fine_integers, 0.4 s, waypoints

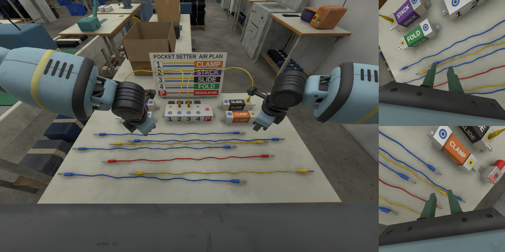R 499 -280 927, 21 -13 -97, 74 -62 24, 28. L 481 184 929, 31 18 -93, -56 -76 -34, 28. Base. Head 0 52. Camera 175 0 1335, 61 0 -79, 0 -100 0
49903,-27971,92668,26528,12433,2041,2838,48147,18408,92863,-26843,9255,-3434,2783,0,0,0,-6,9087

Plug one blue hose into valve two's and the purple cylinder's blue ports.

43217,-24547,92075,23821,14550,-1862,2838,42706,27973,92166,-23977,13006,775,2783,-8,-5,1,-5,9086
